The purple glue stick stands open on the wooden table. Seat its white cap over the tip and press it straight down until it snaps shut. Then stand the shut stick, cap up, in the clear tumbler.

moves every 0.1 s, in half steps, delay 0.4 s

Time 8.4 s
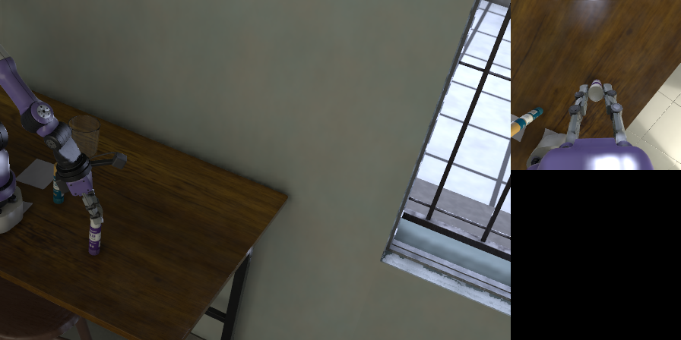C535 R458757555538592508521500402023

R498516501
R498514501
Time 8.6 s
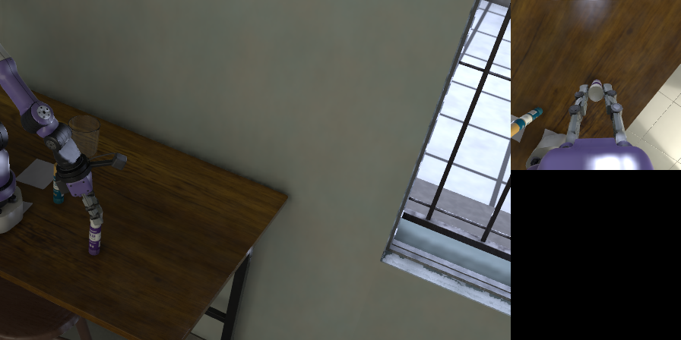C535 R458757555538592508521500402023

R500510500
R498512501500500500500
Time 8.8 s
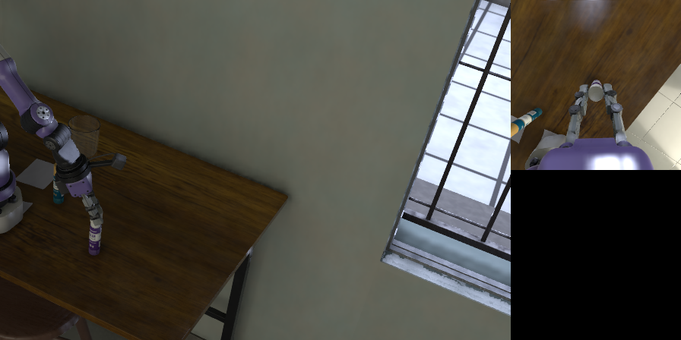C535 R458757555540591508521500402023

hold
hold
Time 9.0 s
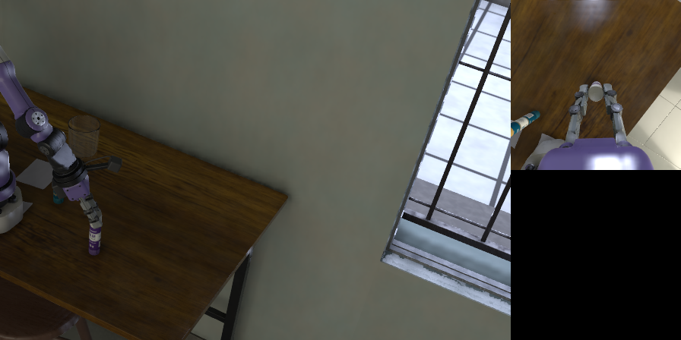C535 R458759555543590509521500402023

hold
R499498503
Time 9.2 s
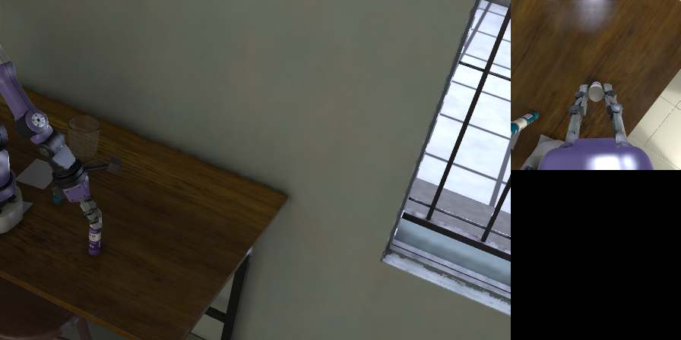C535 R458760555543590509521500402023

R498482507501498502500
R496456522500490500500
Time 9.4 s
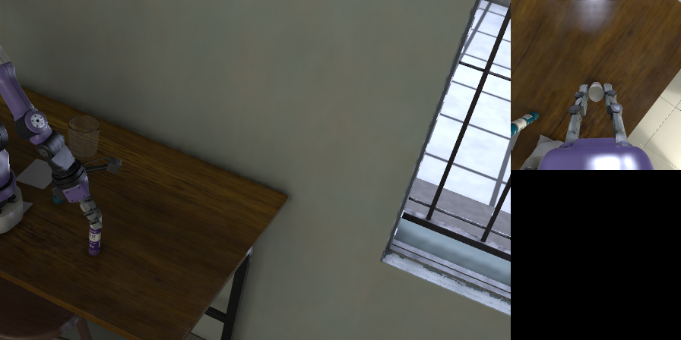C535 R458760555544590509521500402023

R490440541500482500500
R485444559500474500500
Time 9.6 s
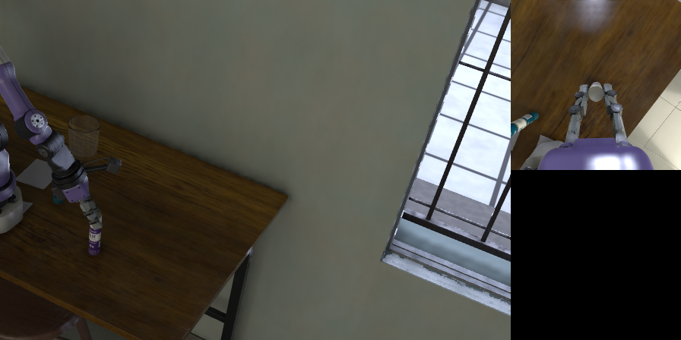C535 R458760555543590509521500402023

R483456572500468500500
R482468577501464502500
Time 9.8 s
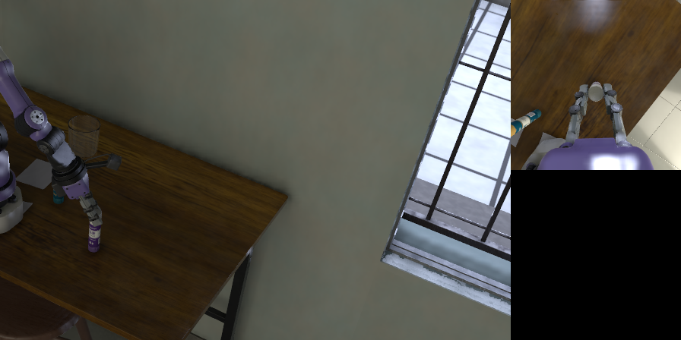C535 R457757556543590510523500403023

R480476577503464501500
R480480577503464501500
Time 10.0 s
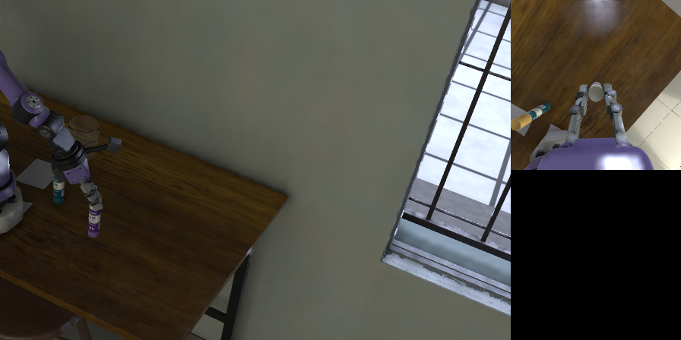C535 R456750561542590513530499405023

R480484577503466501500
R480484577502466499500
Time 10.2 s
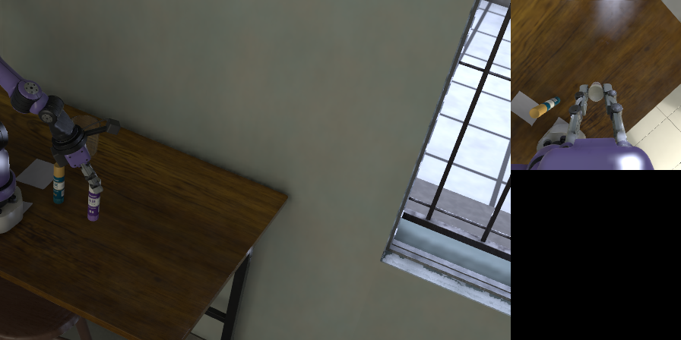C535 R454746570540590517542499409023

R480484577502464499500
R478484578502464499500
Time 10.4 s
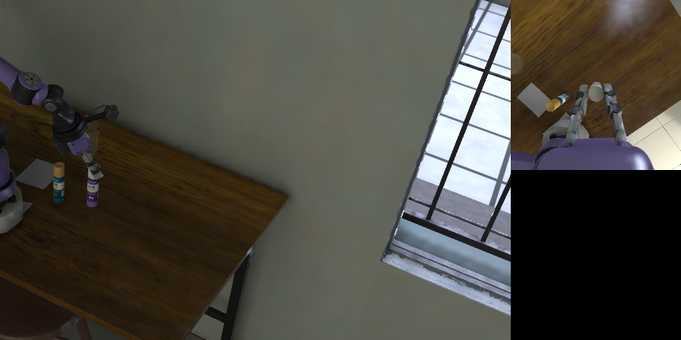C535 R452743578537590523554499416023

R478482578503464501500
R480482577503466501500
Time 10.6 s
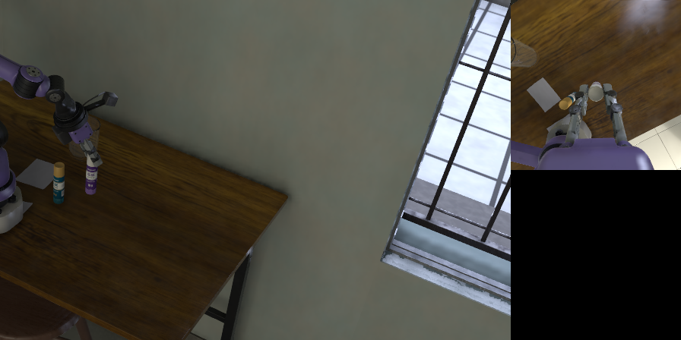C535 R449741587533590527564500423023

R480484577502466499500
R478484578502464499500
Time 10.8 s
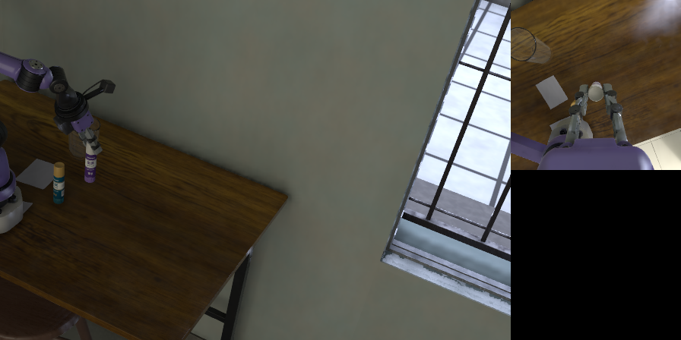C535 R447740595530590532574499433023

R479484575502466499500
R481484573503468501500
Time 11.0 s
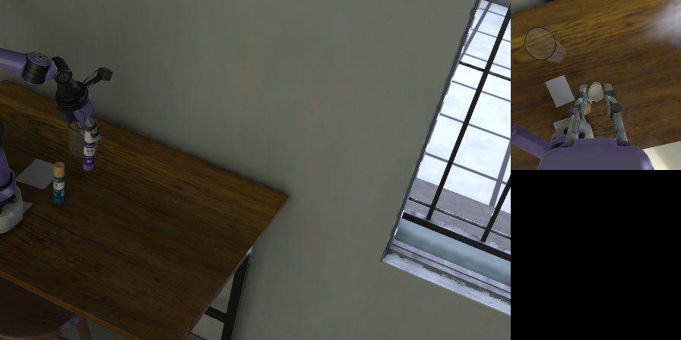C535 R445738603525590535582500443023

R481486567503470501500
R486490548502476499500
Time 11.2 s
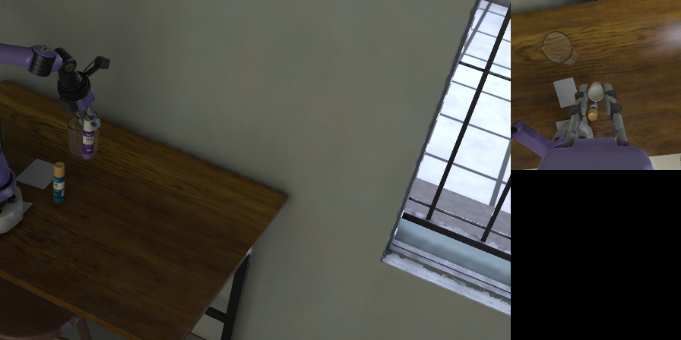C535 R443736612520590538589499454023

R491492530502486499500
R496496514
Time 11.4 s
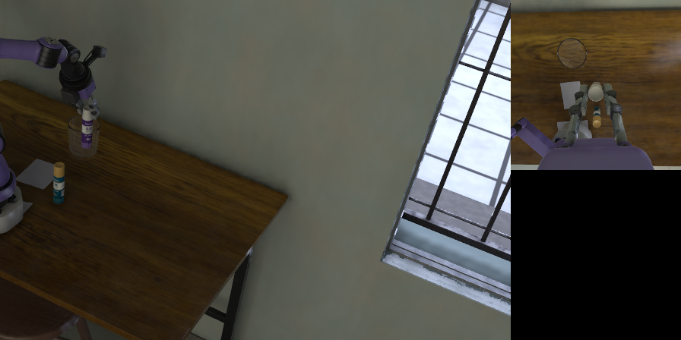C535 R440734620515590540594499465023

R499498504500498500500
R500500500500498500500
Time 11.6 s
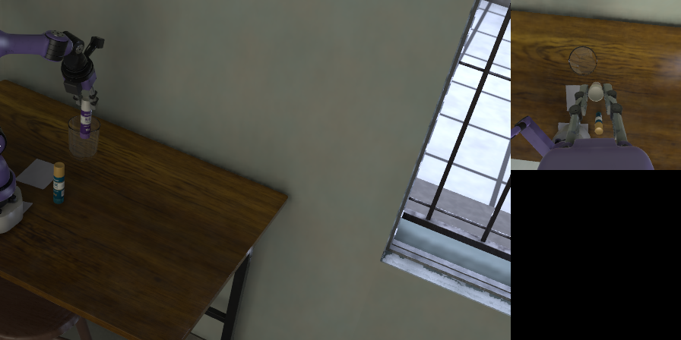C535 R438733627511590542597500476023

R500500500
hold
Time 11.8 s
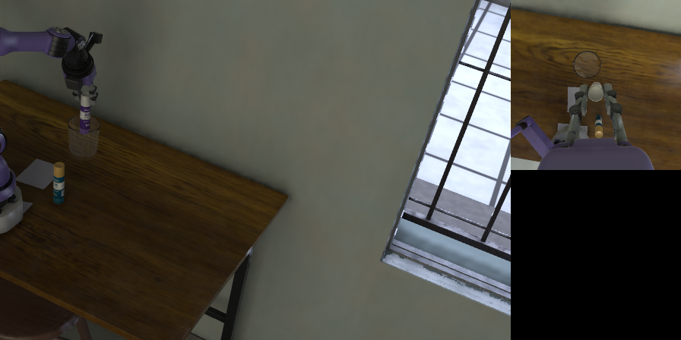C535 R438732629509590543598500479023

R500500506
R497500518
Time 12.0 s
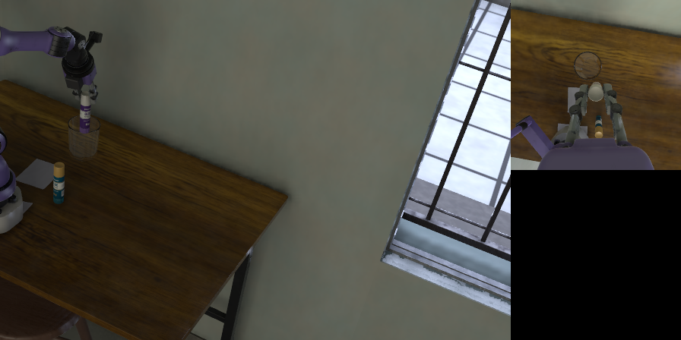C535 R438732630509590543598500480023

R492504536
R489514558
R488530562
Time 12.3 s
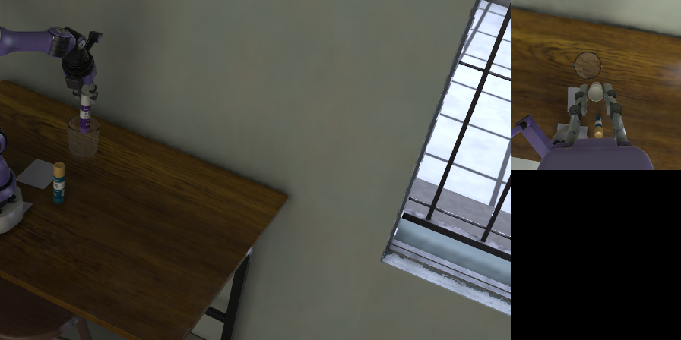C535 R438732630509590543598500480023

R491552547
R496570526
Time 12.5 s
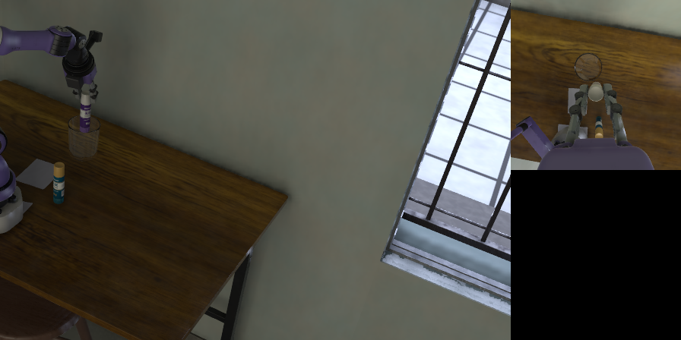C535 R437732631509590543598500480023

R499576509
R500566500
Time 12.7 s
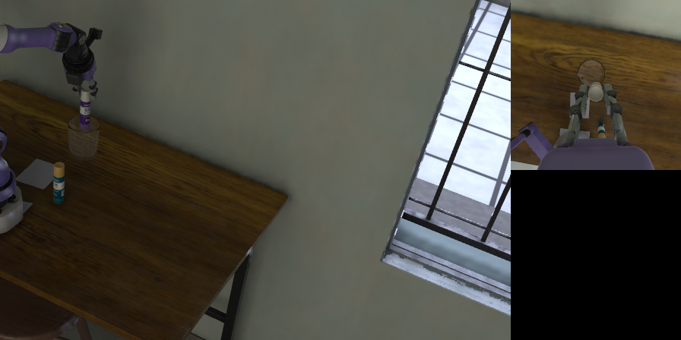C535 R436734638509590542598500480023

R499548498
R499532498
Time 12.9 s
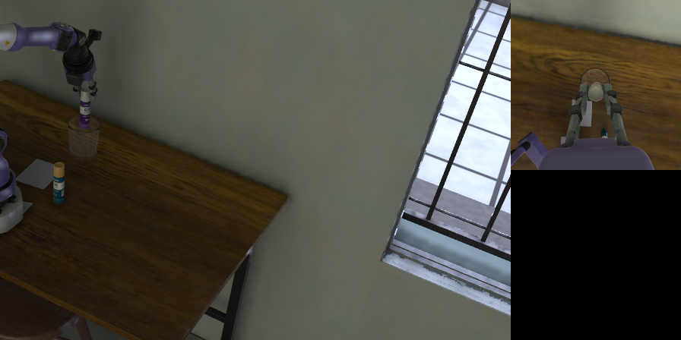C535 R435739643509590542598500480023

R500522500
R500516500
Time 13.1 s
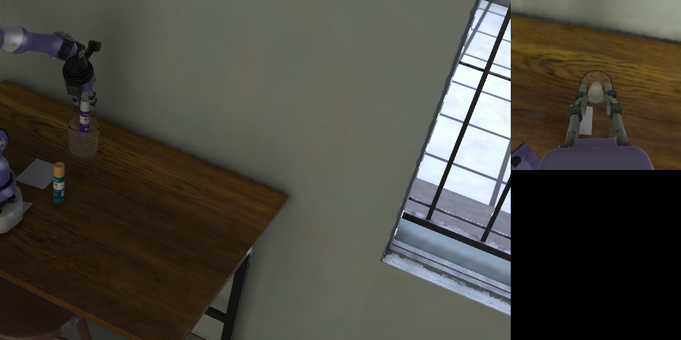C535 R435748645509590543598500480023

hold
hold
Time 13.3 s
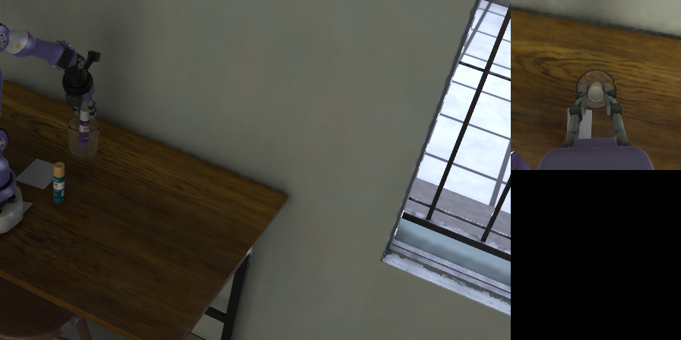C535 R435753645509590543598500480023

hold
R499502498500500500523
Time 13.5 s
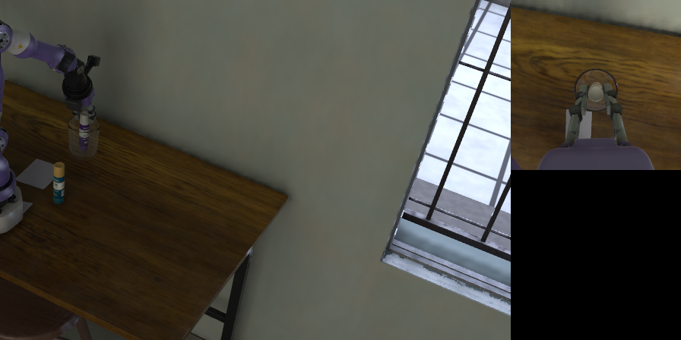C535 R435756645509590543598500480023

hold
hold
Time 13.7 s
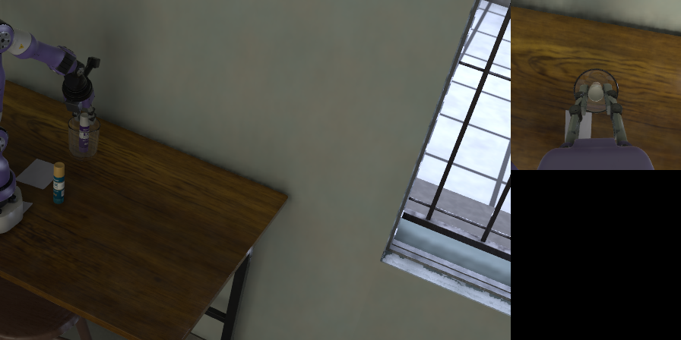C535 R435757645509590543598500480023

hold
hold
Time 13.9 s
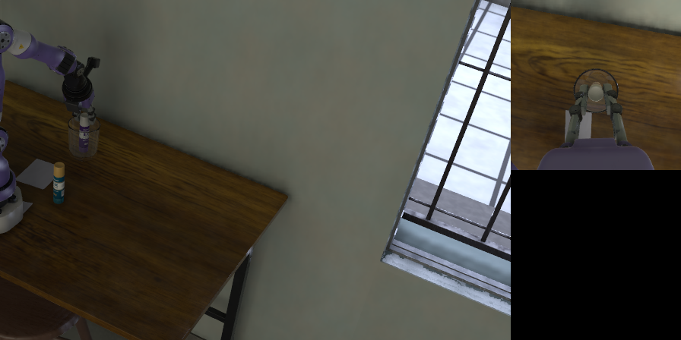C535 R435757645509590543598500480023

hold
R501494502
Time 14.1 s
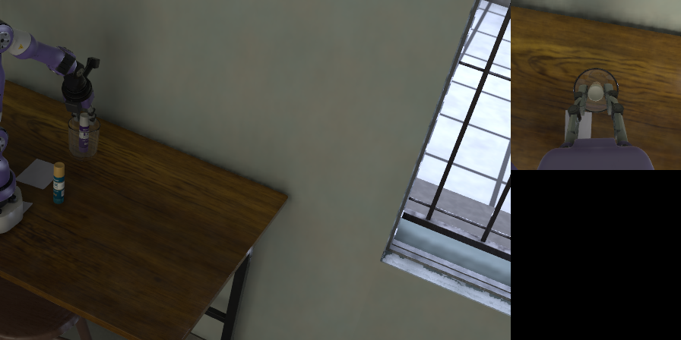C535 R435757644509590543598500480033

R501482502
R500464500500500500509
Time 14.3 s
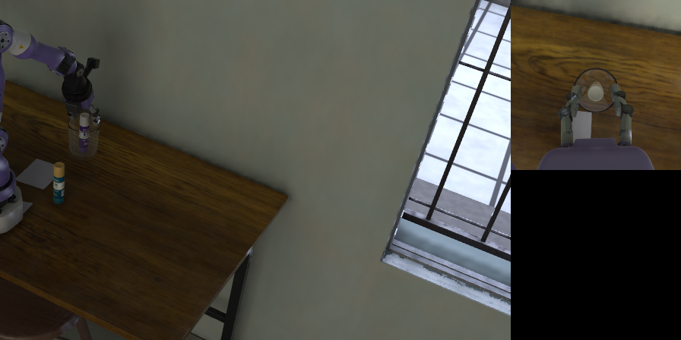C535 R435757644509590543598500480046

R500442500
R500438500500500500516
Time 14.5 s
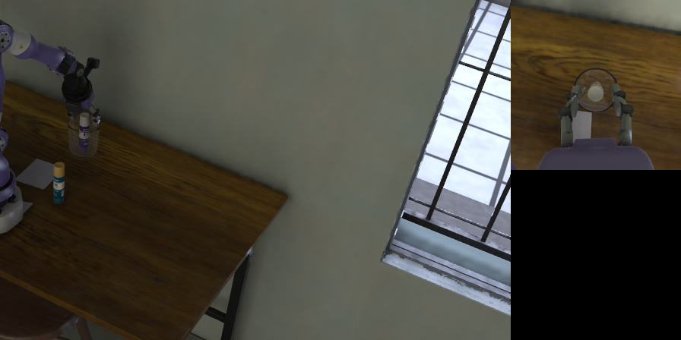C535 R435757644509590543598500480046

R500454500
R500472500
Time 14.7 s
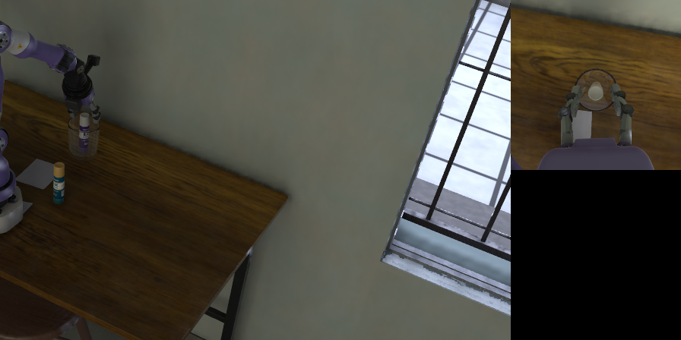C535 R435754645509590543598500480046

hold
hold
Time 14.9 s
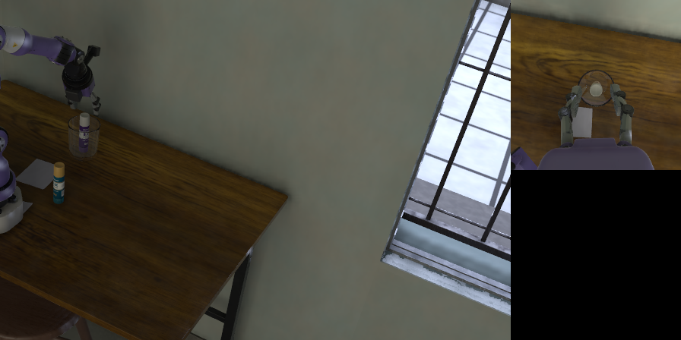C535 R435747644509590543598500480046

hold
hold
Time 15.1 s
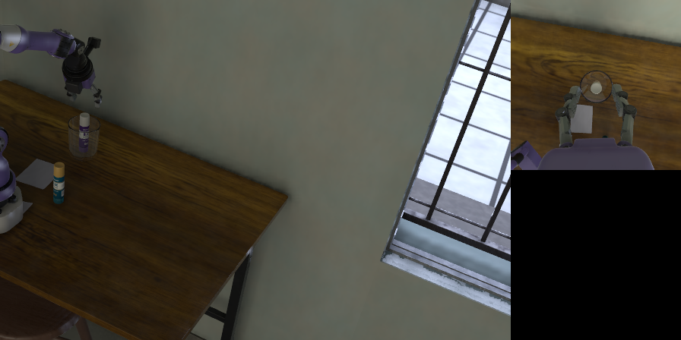C535 R435743644509590543598500480059

hold
hold
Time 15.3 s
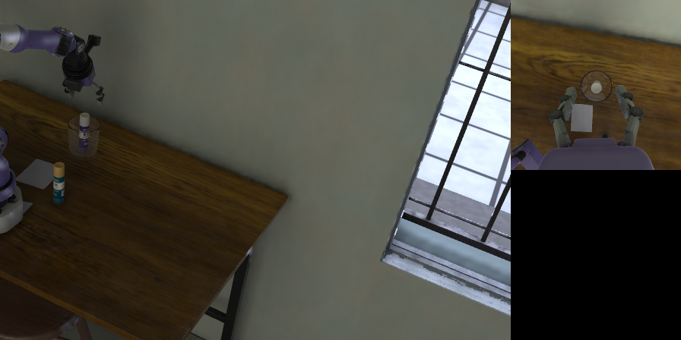C535 R435742644509590543598500480062

hold
hold
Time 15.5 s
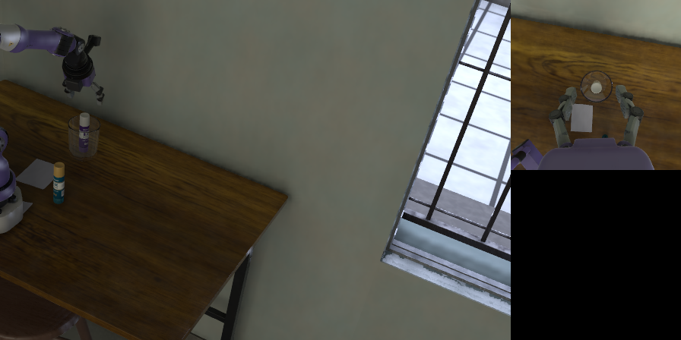C535 R435742644509590543598500480062

hold
hold
